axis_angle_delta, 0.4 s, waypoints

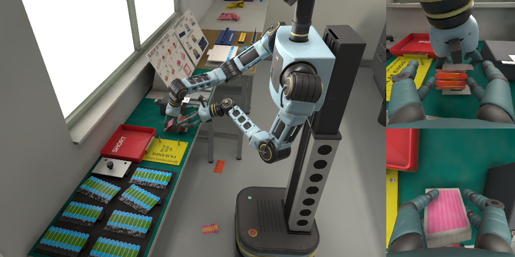R 571 -77 834, 26 -19 -95, -3 -98 19, 40, tips 18 -28 131, 19 28 131, -19 28 131, -19 -28 131. L 496 -49 878, 94 -6 -34, -7 -100 -2, 112, tips 19 66 131, 19 -66 131, -19 -36 132, -19 39 132. Base. Camera 335 1083 1675, 9 -79 -60, -100 -8 -3

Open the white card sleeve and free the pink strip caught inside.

right position: 0.0 -0.1 -0.1; rotation: 0.93 0.30 0.20 0.1; gripper: 4.0; thumb: 0.0 0.0 0.0; index: 0.0 -0.1 0.1; middle: 0.0 -0.8 -0.1; ring: 0.0 0.3 0.0
left position: 0.1 0.0 -0.7; rotation: 0.72 -0.44 -0.53 0.6; thumb: 0.0 0.0 0.1; index: 0.0 0.0 0.0; middle: 0.0 1.6 -0.2; ring: 0.0 -1.8 -0.2
base: 0.0 0.0 0.0
